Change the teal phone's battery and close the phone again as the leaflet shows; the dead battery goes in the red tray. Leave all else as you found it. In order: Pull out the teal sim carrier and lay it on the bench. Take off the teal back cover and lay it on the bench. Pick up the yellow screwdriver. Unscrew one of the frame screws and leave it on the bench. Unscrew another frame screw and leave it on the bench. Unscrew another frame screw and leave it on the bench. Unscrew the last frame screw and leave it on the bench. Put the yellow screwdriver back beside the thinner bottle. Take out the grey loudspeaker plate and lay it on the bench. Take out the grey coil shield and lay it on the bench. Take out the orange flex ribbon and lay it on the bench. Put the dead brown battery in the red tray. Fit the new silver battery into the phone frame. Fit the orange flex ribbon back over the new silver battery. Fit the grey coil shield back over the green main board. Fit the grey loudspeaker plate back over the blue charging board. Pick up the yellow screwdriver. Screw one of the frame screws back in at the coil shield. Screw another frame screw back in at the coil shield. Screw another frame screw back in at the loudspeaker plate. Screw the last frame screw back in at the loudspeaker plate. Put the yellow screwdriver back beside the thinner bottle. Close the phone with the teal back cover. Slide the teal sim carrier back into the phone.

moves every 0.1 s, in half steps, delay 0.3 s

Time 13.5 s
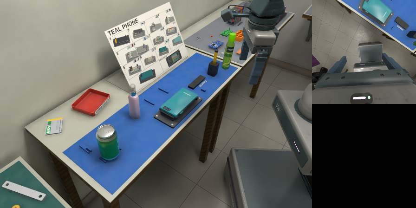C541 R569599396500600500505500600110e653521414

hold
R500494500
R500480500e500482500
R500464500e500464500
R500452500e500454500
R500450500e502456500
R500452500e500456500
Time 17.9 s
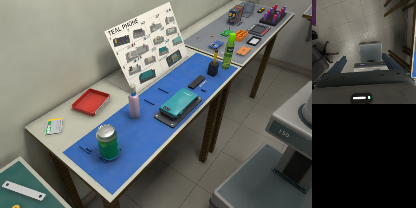C541 R591585312500600500433500575110e635507383

B574502530
B575502531
B574502531
B572502530
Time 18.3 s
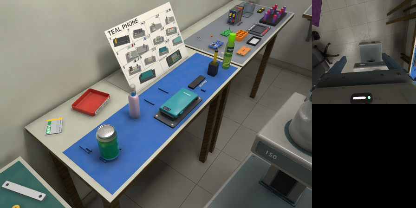C541 R578585288500600500427500569110e616507361

B569502529
B565502527
B560502524
B554502522
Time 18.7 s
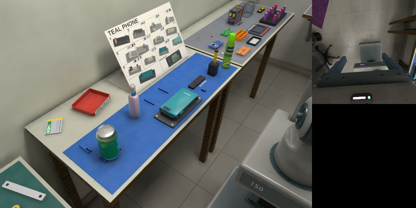C541 R565585257500600500421500561110e598507338

B547501519
B539501514
B531501511
B522501509
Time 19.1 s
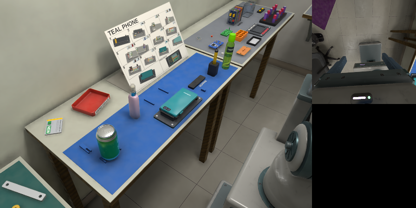C541 R559585238500600500417500556110e585507318

B513500505
B504500500
B500500496
B499500489
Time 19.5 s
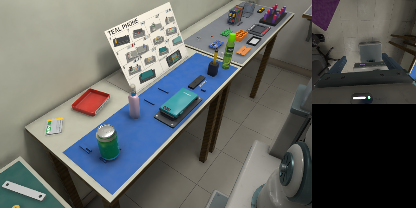C541 R556585227500600500416500554110e580507310

B500500481
B500500473
R498500501 B500500466
B500500460
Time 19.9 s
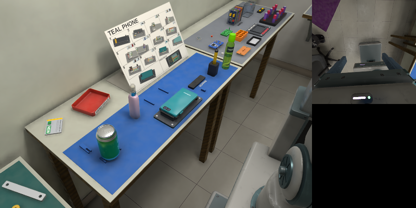C541 R554585228500600500417500555110e580507310

B500500454
R499500501 B500500448
B500500442
B501500436
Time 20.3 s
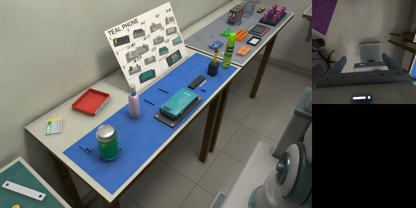C541 R544585232500600500422500563110e578507311

B501501431
B500501426
B500501422
R499500502 B500501419
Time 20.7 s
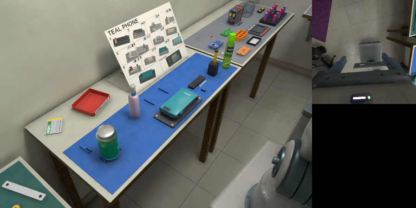C541 R529585241500600500434500575110e576507313

B500501416
B500501413
B500501411
B500501409
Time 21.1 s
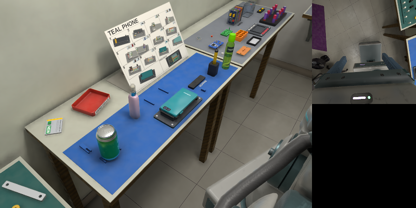C541 R512585256500600500452500588110e574507316

B500501409
B501501409
B501501410
B501501410
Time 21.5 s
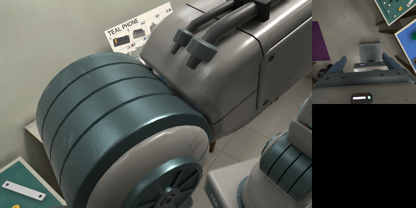C541 R497585278500600500476500597110e573507321

B500501412
R500498500 B501501414
B501501418
B501501421
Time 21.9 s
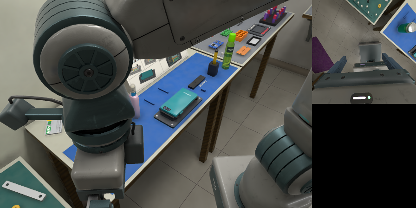C541 R488585302500600500501500600110e572507325

B500501425
B500501429
B501501435
B501501440
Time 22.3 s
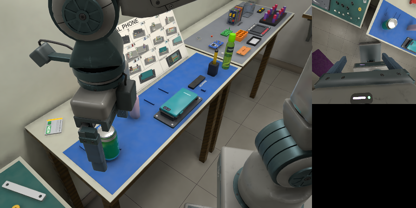C541 R486585326500600500524500597110e572507329

B501501445
B501501451
B501501458
R499500498 B501501465
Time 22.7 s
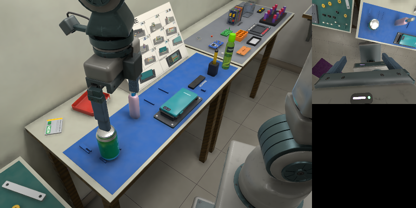C541 R488585345500600500541500591110e574507332

B500501471
B500501479
B500501486
R500500497 B501501494
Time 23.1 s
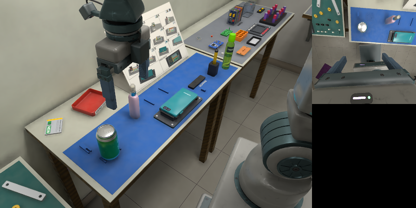C541 R491585357500600500552500586110e574507333

hold
hold
hold
R503508510500500500460 B500500500
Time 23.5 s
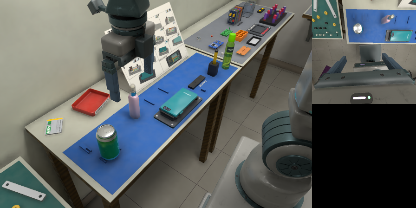C541 R492585360500600500555500584110e574507334

R507518520500502500460
R512536542500502500460
R520552560500502500461
R528564576500504500500
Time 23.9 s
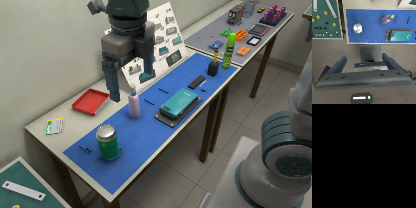C541 R492586361500600500555500584081e574507334

R536568582500504500500
R545568583500504500500
R551566581500506500500
R558562580500506500500
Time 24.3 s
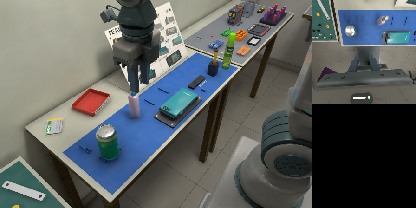C541 R497597373500600500557500582031e570508337

R564558577
R568552573502504499500
R570546566503506500500
R562536554
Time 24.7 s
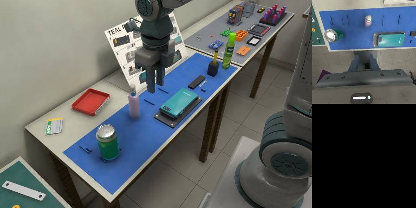C541 R508610390500600499560501580031e566508341

R552526542500504500500
R538516528
R523510517
R511504507
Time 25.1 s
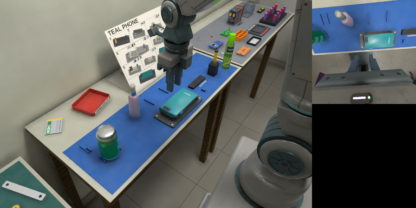C541 R522619402500600500562500579031e564509345

R504502502
hold
hold
hold
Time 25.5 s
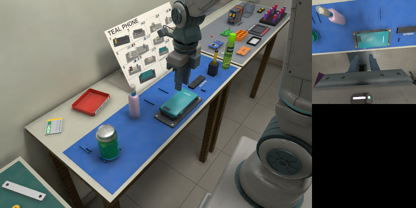C541 R526621405500600500563500578031e564509346

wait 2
R507500496500500500493
R513504491
R513526491
R507550496
R504574499500500500500
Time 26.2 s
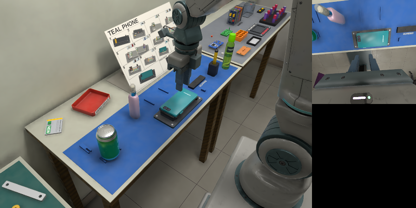C541 R527621405500600500563500578024e565509346

R504582499
R503576497
R502560499
R502540499
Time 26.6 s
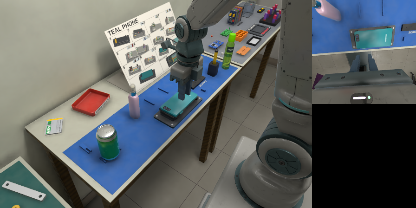C541 R529636404500600500563500578024e558511352

R500524500
R500512500
hold
R500500500
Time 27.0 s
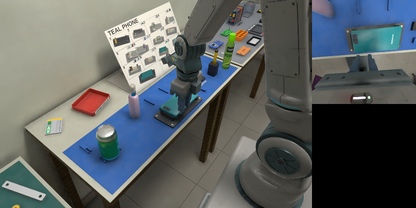C541 R529644404500600500563500578024e552514357

hold
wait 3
R502508499
R503516497
R503522497
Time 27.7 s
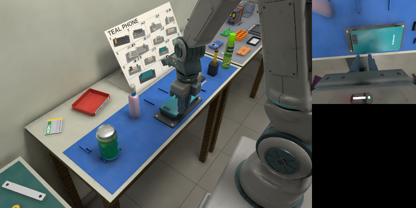C541 R529644404500600500563500578024e552514358

R502522499
R500520500
R498516501
R500510500
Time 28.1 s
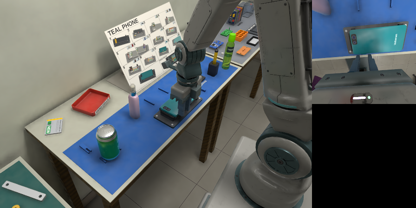C541 R530648403500600500563500578024e550515360

hold
hold
R498502501
R498498501
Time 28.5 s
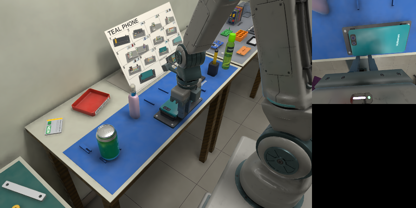C541 R529650403500600500563500578023e549516362

hold
hold
hold
hold
R500500500500500500476
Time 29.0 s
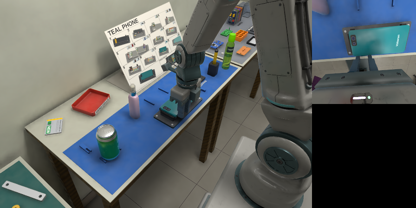C541 R529649404500600500563500578024e549516361

hold
hold
hold
hold
hold
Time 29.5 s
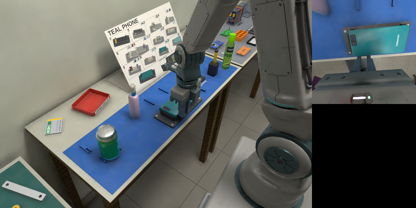C541 R529649404500600500563500578016e549516361

R508500493
R515500487
R521500482
R523500483
R521500485
R517500486
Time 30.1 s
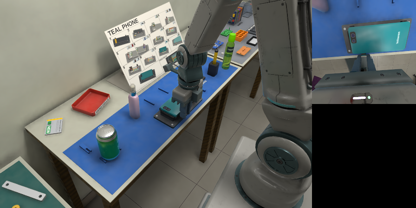C541 R532649402500600501563500578016e551515360

R511500491
hold
hold
hold
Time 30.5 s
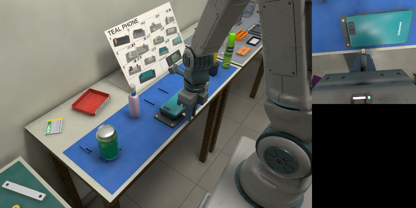C541 R535649399500600500563500578016e553514359

R508500506
R519500513
R534500534
R547502555
R558502574
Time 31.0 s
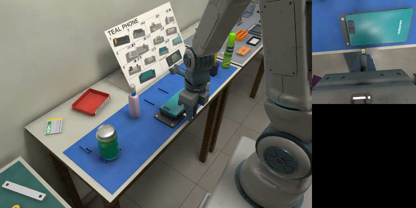C541 R537649400500600500563500578016e554514360

R564502584501500502500
R567502587
R567504587
R553504589
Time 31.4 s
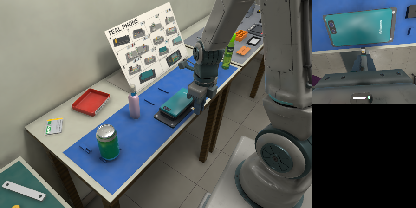C541 R546650411500600500563500578016e557516368

R536504591
R512506579
R495506562
R488504542
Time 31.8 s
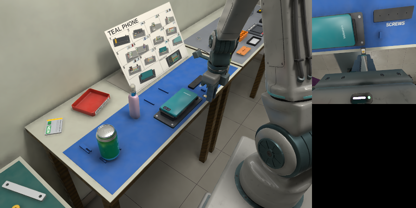C541 R558650429499600500563500578016e560521379

R491502526
hold
hold
R500500500
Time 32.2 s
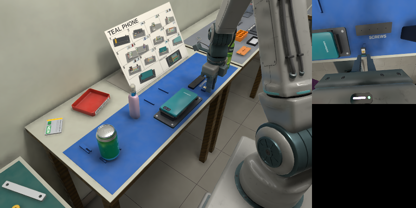C541 R558651441500600500563500578016e558525385

R500500500499500498500
hold
hold
hold
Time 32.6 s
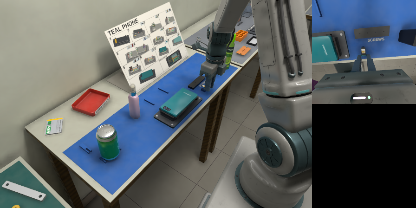C541 R558651442500600500563500578016e558525385

R500508500
R499514498
R500516497
R502512499
R500508500
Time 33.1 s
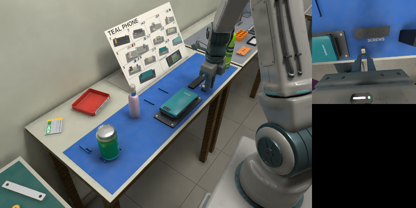C541 R558652442500600500563500578016e558526386

R498504501500500500510
R500500500500500500508
R500500500
hold
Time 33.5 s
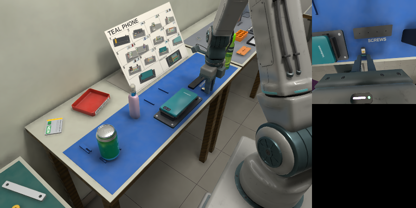C541 R558655442500600500563500578026e558526387

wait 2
R500488500500498500500
R499474498500496500500
R495452494500490500500
R488440489500482500540
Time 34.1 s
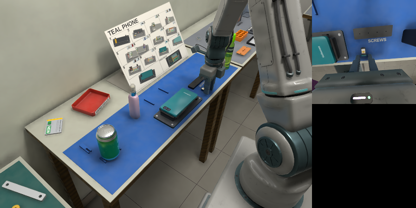C541 R558655442500600500563500578024e558526387

R476448481500466500540
R465466475500450500540
R454486468500436500514
R449494462500426500500
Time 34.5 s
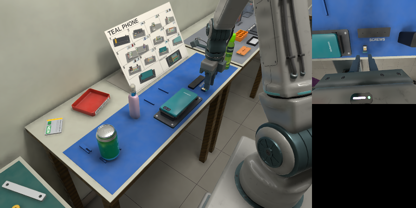C541 R556645440500600500555500584050e559521379

R446500459500420500500
R445500460500420500500
R445500460500420500500
R445500460500420500500
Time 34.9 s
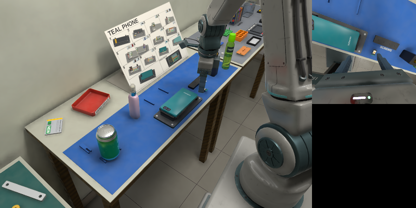C541 R546642433500600500510500599078e560518374

R446500459500424500500
R450502464498430501500
R458506470498440501500
R469510476500454500500
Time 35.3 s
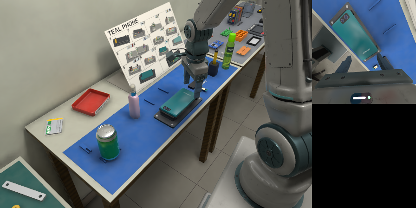C541 R534642424501600501449500586078e559517371

R481514484500472500500
R491516492500486500500
hold
hold
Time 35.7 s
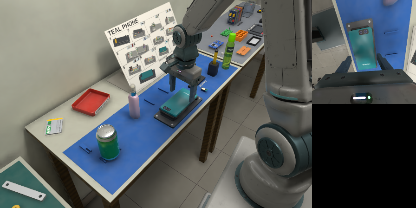C541 R527643419500600500424500565078e558517372

hold
hold
hold
hold
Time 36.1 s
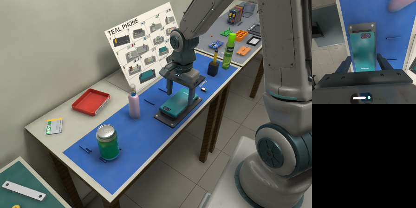C541 R527645419500600500422500562078e558518372

hold
R500510500
R500518500e489506509
R500522500e488508510
R500516500e492506509
R501510502e497504505
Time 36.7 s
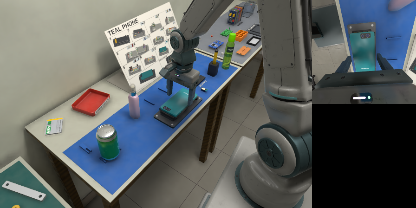C541 R527647419500600500422500562078e557519373

Re498502501
R500500500
hold
R500500500498500501460
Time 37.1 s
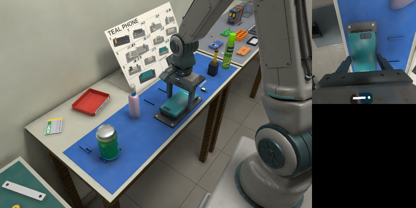C541 R527649419500600500422500562078e555520375

R500500500498500501460
R498500501501500502460
R498500501501500502490
R498500501500500500490
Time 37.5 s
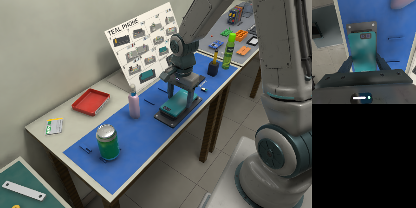C541 R527649419500600500422500562069e556520375

R498496501501500502490
R500490500
R500482500
R500478500
R500482500
R500486500
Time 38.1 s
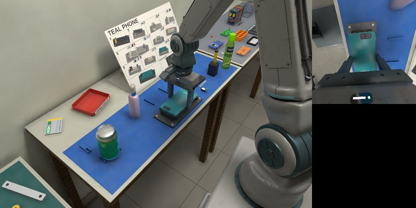C541 R527647419499600500422499562069e557519373

R500490500
hold
hold
hold
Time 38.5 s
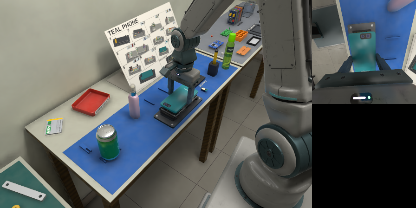C541 R527644419499600500422499562069e558518372

R494496505
R485492513
R465492527
R449496541
R435498553
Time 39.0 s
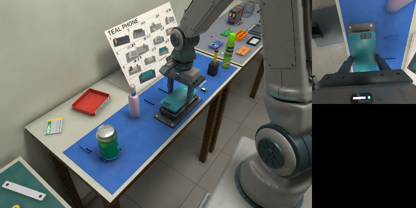C541 R525643420499600500422499562069e557518372

R430502557
R438512551
R450526540
R470542523
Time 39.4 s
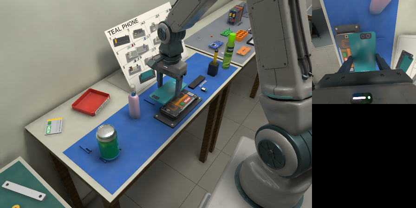C541 R513643430500600500422500562069e551523379

R485554513
R494548505
R497534503
R500520500
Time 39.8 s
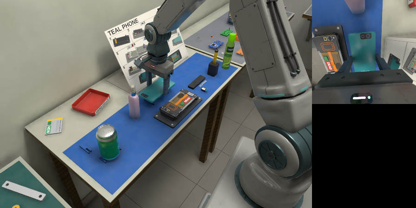C541 R506651436500600500422500562069e545530386

R500514500
R500508500
R500504500500500500510
hold
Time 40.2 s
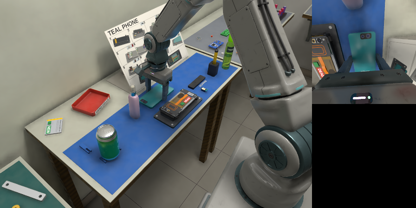C541 R506656436500600500422499562069e543533389

R500502500
hold
hold
hold
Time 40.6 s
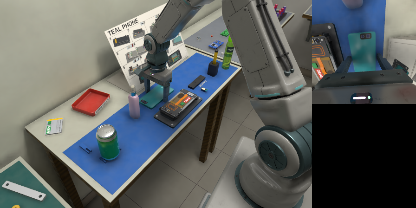C541 R506657436500600500422500562079e543533389

R503488500
R508474503500502500500
R522456513500506500500
R536442524500508500500
R551426532500510500500
R558420537500512500500
